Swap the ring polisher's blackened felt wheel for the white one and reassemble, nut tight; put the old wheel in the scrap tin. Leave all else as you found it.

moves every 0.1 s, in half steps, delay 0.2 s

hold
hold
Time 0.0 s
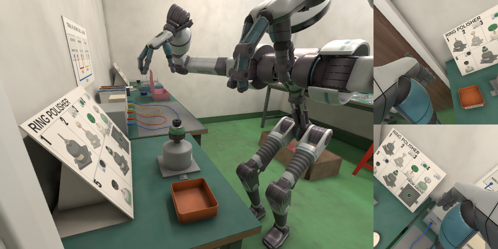C521 R468514456500600500415499447119t521486652i530630654m506630655e491514571 L538509334501600500584499554118t522514652i530370654m506370654e651503297

Ri501500500m501500500
Ri503500500m502500500
Rm503500500
Ri503501500
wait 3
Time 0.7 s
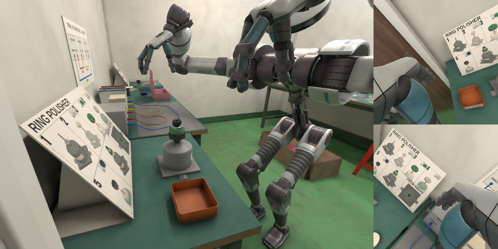C521 R468514456500600500415499447119t521486652i534630653m509630655e491514571 L538509334501600500584499554118t522514652i530370654m506370654e651503297

R502502496500502500500i500499500
R508506476500512500500t500503501i500496501m500496500
R517514453501524499500t500507501i500493501m500493500
R524520433501532499500t500510501i500491501m500490500e452492414
R526522424501536501500t500511500i500490500m500489500e454474410
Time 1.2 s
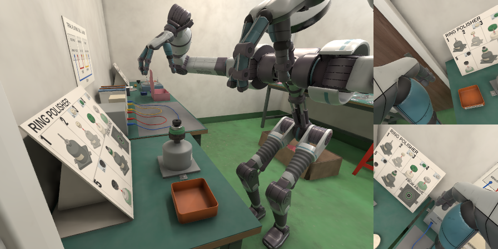C521 R469515453500600499413499451119t521488652i534627654m509628654e490514570 L538509334501600500584499554118t522514652i530370654m506370654e651503297

R528522421501538501500t500510500i500490500m500489500e459454406
R530520422501540501500t500510500i500490500m500489500e464438406
R528522424501540501500t500510500i500490500m500489500e470434403
R528522424501538501500t500511500i500489500m500489500e476430401
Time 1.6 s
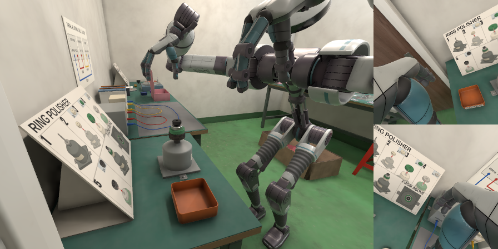C521 R474520438500600500403500475092t522502653i534614655m509614654e481510552 L538509334501600500584499554118t522514652i530370654m506370654e651503297

R527522422500538500500t500511500i500489500m500489500e483430400
R527522422500538500500t500511500i500489500m500489500e490426393
R527520422501538501500t500509500i500495500m500495500e496426388
R528524424501538501500t500502500i500496500m500496500e502432388
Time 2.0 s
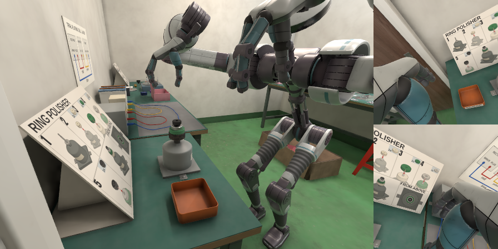C521 R480525421501600500400501506062t522516653i534598655m509599655e475492527 L538509334501600500584499554118t522514652i530370654m506370654e651503297

R528520424499538501500t500502500e510432389
R528522424499540501500t500502500i500496500m500497500e518432388
R528522424500538500500t501516498i499491499m500492498e523438385
R527522422500538500500t500501500i500500499m501500500e526450385
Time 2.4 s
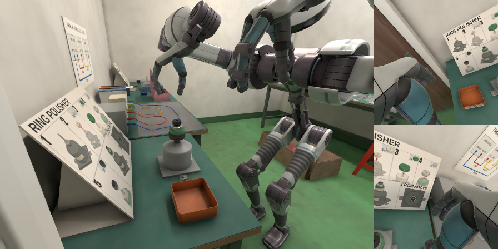C521 R485530405500600500405500532053t522521653i534594655m509594655e477479504 L538509334501600500584499554118t522514652i530370654m506370654e651503297

R527522422500538500500i500503500m500502500e527464390
R527522425500538500500m500504501e534462391
R525518435501534501500e539458406
R521514446500528503500e538460423
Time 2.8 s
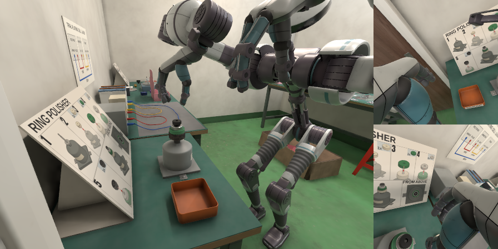C521 R491534390501600500417500556050t521523653i534594655m509594654e482470482 L538509334501600500584499554118t522514652i530370654m506370654e651503297

R512508468499516501500e525476456
hold
R499500501
hold
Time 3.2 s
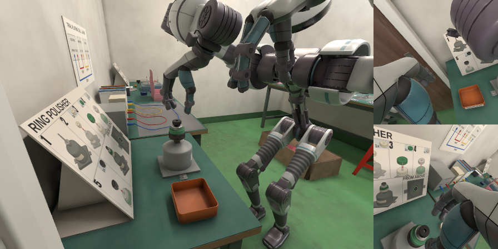C521 R494536382500600500426500567052t521522653i534594655m509594654e488465471 L539509334501600500584499554118t522514652i530370654m506370654e651503297

hold
R499510499t500505500i500496500m500497500e501496499
R497522497i500495500m500495500e506490495
R496532498t500502500i500499500m500499500e510484493
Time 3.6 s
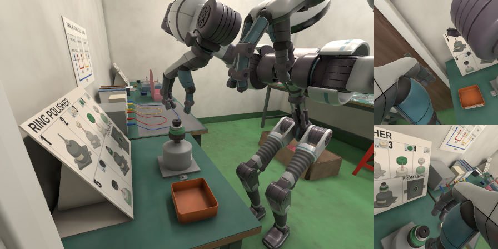C521 R494537382500600500426500567050t521523653i534594655m509594654e488464471 L538509334501600500584499554118t522514652i530370654m506370654e651503297

R496534498t501513498i500495499m500495499e505496493
R499534499t500501500i500498500m500499500e500506492
R500530500t500507499i500495499m500495499
R500522500t499495501i500501501m500500501
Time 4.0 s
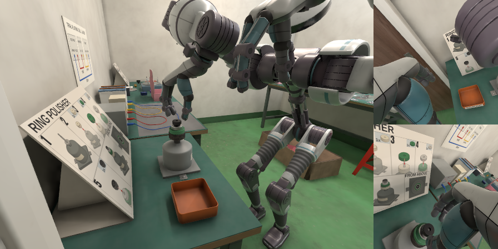C521 R493542382500600500426500567037t522531653i534589654m509589654e489463470 L539509334501600500584499554118t522514652i530370654m506370654e651503297

R500512500i500501500
R500506500
Rm500501500
hold
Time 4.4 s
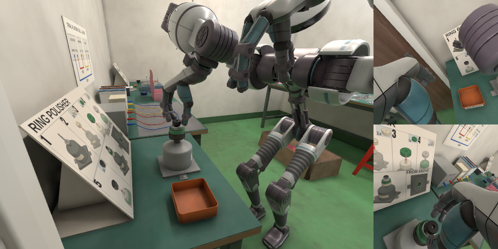C521 R493547382500600500425500567040t521528653i534588654m509588655e488465469 L538509334501600500584499554118t522514652i530370654m506370654e651503297

hold
Rt500504500i500498500m500495500
Rt500506500i500496500
Rm500495500
Rt500505500i500496501m500494500
Rt500504500i500496500m500494500
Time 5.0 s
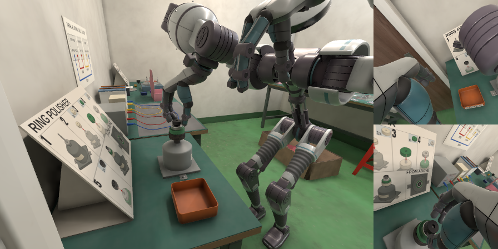C521 R493547382500600500425500567032t521532653i534585654m509584655e488465469 L538509334501600500584499554118t522514652i530370654m506370654e651503297

Rt500504500i500495500m500494500
Rt500499500i500494500m500494500
Ri500495500m500494500
Ri500500499m500494500
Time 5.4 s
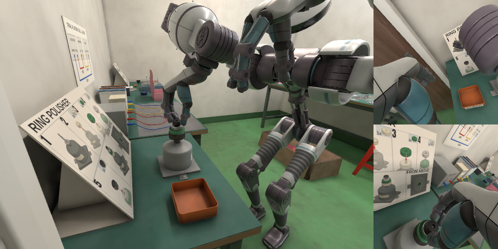C521 R493547382500600500425500567023t521535654i534580655m509577655e488465469 L538509334501600500584499554118t522514652i530370654m506370654e651503297

Ri500501500m500494500
Rt500502500i500499500m500499500
Rt501511498i499494499m500496498
Rt502517496i499491498m499493496
hold
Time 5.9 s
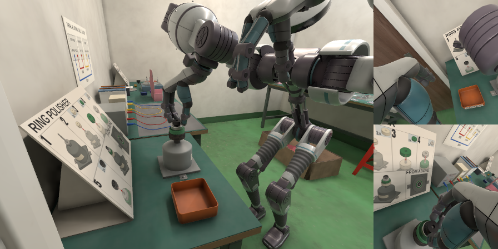C521 R493547382500600500425500567022t521534654i534579655m509572655e488465469 L538509334501600500584499554118t522514652i530370654m506370654e651503297

Rt502518495i499490497m499492496
Rt502520494i498489497m500491496
Ri498488496
Rt503523493i498487496m500491495
Rt503526491i498486495m499489494
R499500499500498500500t503529490i497484495m499488494
R499500499500484500500
R496500498500466500500
R496500498499438499500
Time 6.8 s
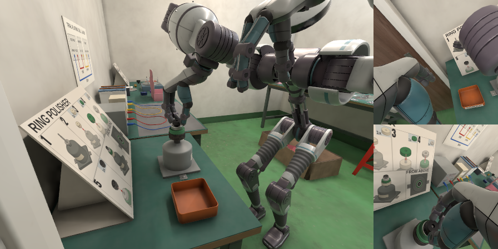C521 R493547382500600500425500566016t521537653i534578655m509570654e488465469 L538509334501600500584499554118t522514652i530370654m506370654e651503297

R494500500499414499500e483492571
R493500498499398499500i498482494m499491496
R495500497499394499500
R496500496499394499500e473524610
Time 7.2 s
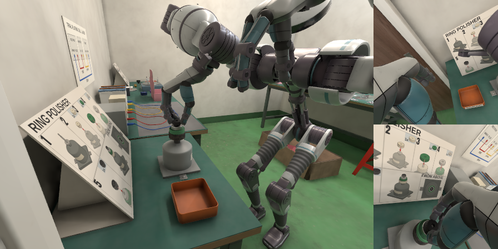C521 R493547382500600500403500526016t524537653i533580655m509567653e485464482 L539509334501600500584499554118t522514652i530370654m506370654e651503297

R496502496499396499500
R499500496499396499500e478536611
R500502497497398497500
R500502497497406497500
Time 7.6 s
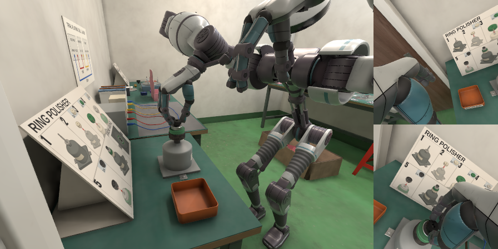C521 R492547382499600501410500455016t520537653i533578655m508569654e480469503 L538509334501600500584499554118t522514652i530370654m506370654e651503297

R500502497497414497500e489542569
R503500497497434497500
R503500497497464497500
hold
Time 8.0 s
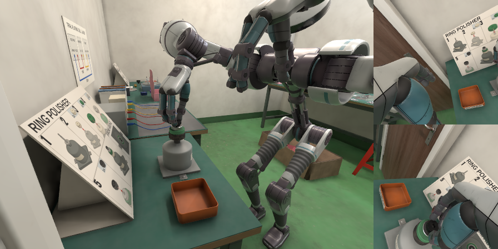C521 R491546381499600500455500411016t520537653i534578655m508569654e478477517 L538509334501600500584499554118t522514652i530370654m506370654e651503297

hold
R504500499501502499500
hold
hold
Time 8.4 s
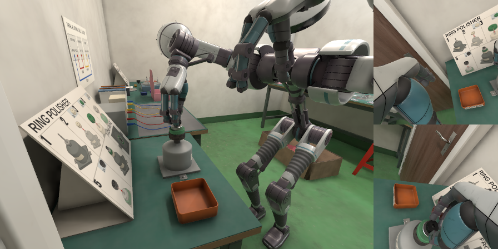C521 R491546381499600499463499407016t519537653i534578655m508569654e478478518 L538509334501600500584499554118t522514652i530370654m506370654e651503297

R500502494501508499500t504521493i498487496m500493496
R495502486501514499500t501507498i499496499m500498499
R485500484501516499500t500501500i500501500m500501500
R476500482500516500500t501502500
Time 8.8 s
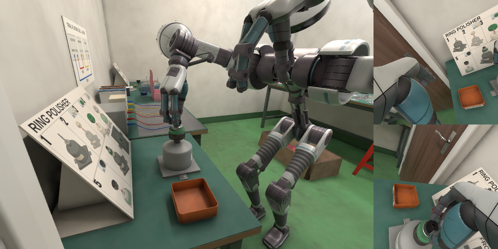C521 R491546381500600499462499408016t519537653i534578655m508569654e478478518 L538509334501600500584499554118t522514652i530370654m506370654e651503297

R470502478500518500500t501504500i501504501m500503501
R472504477500518500500t502506498i500503500
R479502476500518500500t504506498i500504500m500504500
R486500478501518501500t506503499i500506500m500509500
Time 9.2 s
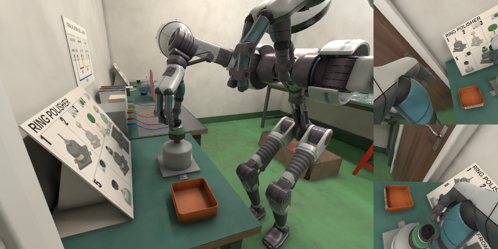C521 R486546378500600500451500413026t515528654i534579655m508570654e477477513 L538509334501600500584499554118t522514652i530370654m506370654e651503297

R493500480501520501500t508497500i500509500m500515500
R497500481501520501500t509492501i500510500m501516501e505484466
R502500485500518500500t510490501m501512501e506482471
R509500486500518500500t511490501i500503500m501506500
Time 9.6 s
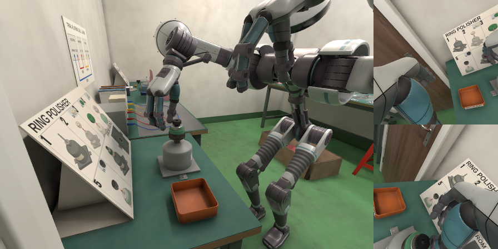C521 R483546374500600500442500419034t516530652i534587655m508582654e478476508 L538509334501600500584499554118t522514652i530370654m506370654e651503297

R516500491500518500500t512490501
R520500493500520500500t514489501i500499500
R524500497500520500500t514486502
R524500503501520501500t511482502
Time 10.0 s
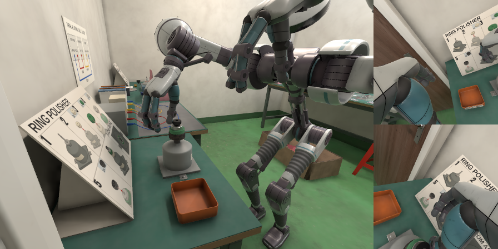C521 R483546372500600500435500424041t516530651i534592655m509591654e478474505 L538509334501600500584499554118t522514652i530370654m506370654e651503297

R521504511501520501500t505481502
R513504515501518501500t499483501
R508502517500518500500t495493501
R506500516500518500500t493504500
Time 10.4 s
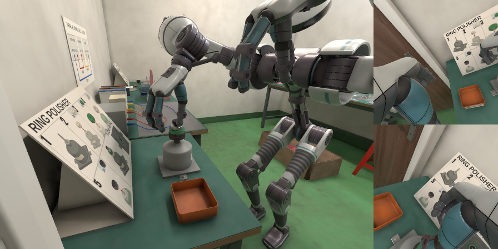C521 R487546371500600500426500432051t532520653i534591655m509591654e479472501 L539509334501600500584499554118t522514652i530370654m506370654e652503297

R505500517500518500500t492508500
R500500518501516501500t493510500
R496500520501516501500t493509500
R492500521503516500500t492508499
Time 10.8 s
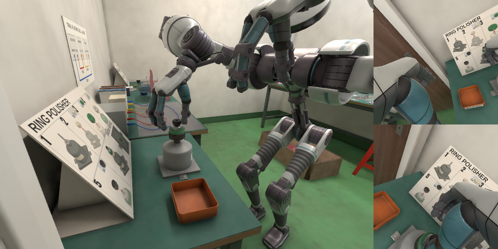C521 R489546375500600499418500443054t527517654i534591655m509591654e480470501 L539509334501600500584499554118t522514652i530370654m506370654e651503297

R486500520501516499500t492508499
R482500519500514500500t492509498
R478500514500516500500t494511498
R477498510501516501500t496512498e504490496
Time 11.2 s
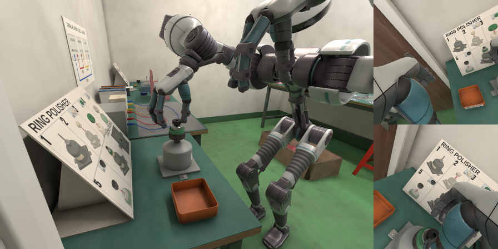C521 R488546379501600500412500453053t522518654i534591655m509591654e480470502 L539509334501600500584499554118t522514652i530370654m506370654e651503297

R477498504501516501500t500511499e505488493
R479498500501516501500t503510499
R482500498500516500500t505508500
R485500495500516500500t507506500
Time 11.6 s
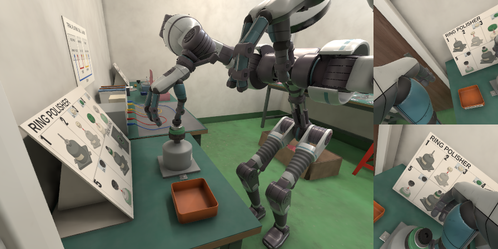C521 R484546381500600500407500462046t514524652i534591655m509591654e480468501 L538509334501600500584499554118t522514652i530370654m506370654e651503297

R486500491500516500500t508503500
R491500487500516500500t508500501
R495500486501516501500t509498501
R499500484501518501500t509496501
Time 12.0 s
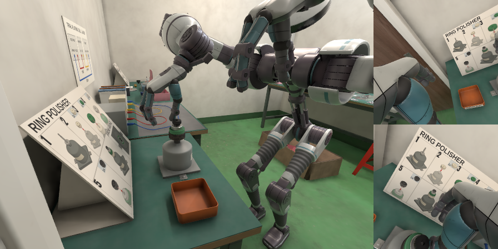C521 R481546381500600499404500472040t517530652i534591655m509591654e481468498 L538509334501600500584499554118t522514652i530370654m506370654e651503297

R504500483500518500500t510494501
R509500484500518500500t509491502
R513500488500516500500t507488502
R517502492501516501500t504486502
